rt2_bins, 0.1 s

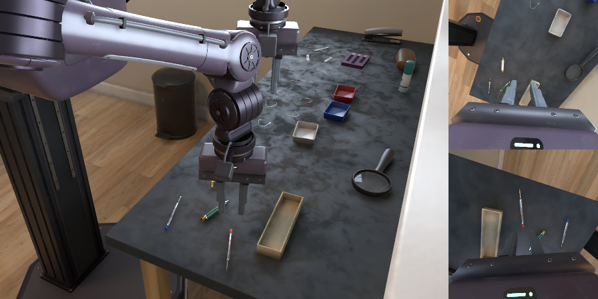R 480 -85 65, -1 0 -100, -94 -35 1, 25. L 459 97 221, 0 0 -100, 92 39 0, 28. Camera 711 -591 569, -36 74 -56, 90 44 1

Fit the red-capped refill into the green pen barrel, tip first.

0 128 127 123 129 127 128 198 124 122 108 127 127 95 189
